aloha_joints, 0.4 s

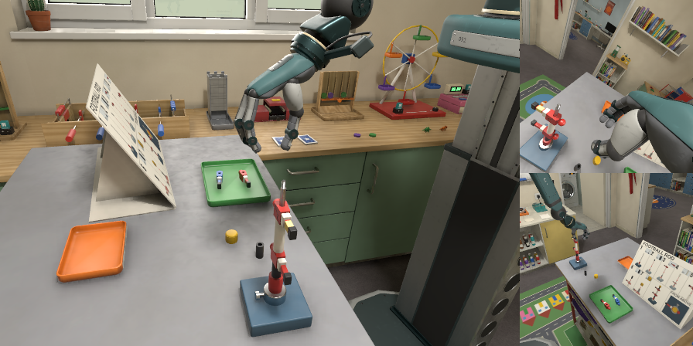R joints 2 39 123 -21 16, 572 4 1064, 5 16 -99, 97 -25 1, 33, tips 15 23 124, 24 71 125, 6 71 125. Torso joints 866. Base. Camera 809 459 1282, -39 -79 -47, -91 42 4
[0.038, 0.687, 2.144, -0.364, 0.276, 0.34, 0.015, 0.023, 0.124, 0.024, 0.071, 0.125, 0.006, 0.071, 0.125, 0.866, 0.000, 0.000, 0.000]

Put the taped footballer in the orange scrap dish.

[-0.094, 0.664, 2.080, -0.276, 0.325, 0.34, 0.015, 0.023, 0.124, 0.024, 0.071, 0.125, 0.006, 0.071, 0.125, 0.866, 0.000, 0.000, 0.000]
